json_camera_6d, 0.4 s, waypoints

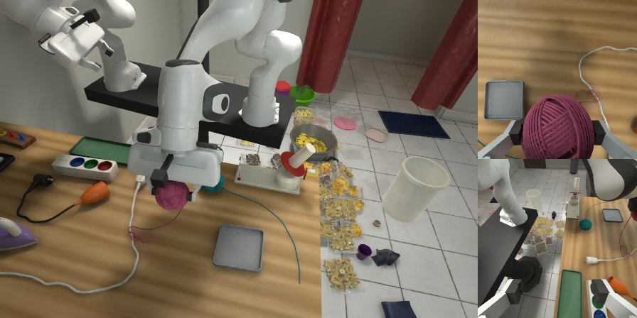R -383 -281 807, 75 50 44, -5 70 -72, 80. L -149 76 650, -13 95 27, -99 -15 7, 74. Camera 1482, 7 -74 -67
{"right": {"position": [-0.383, -0.281, 0.807], "rotation": [0.660, -0.516, -0.546, -0.047, 0.697, -0.716], "gripper": 0.080}, "left": {"position": [-0.149, 0.076, 0.650], "rotation": [-0.104, 0.258, -0.961, -0.986, -0.155, 0.065], "gripper": 0.074}}

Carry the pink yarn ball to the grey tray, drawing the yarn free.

{"right": {"position": [-0.383, -0.281, 0.807], "rotation": [0.661, -0.515, -0.546, -0.048, 0.697, -0.716], "gripper": 0.080}, "left": {"position": [-0.030, 0.149, 0.696], "rotation": [0.041, 0.280, -0.959, -0.998, -0.041, -0.055], "gripper": 0.064}}
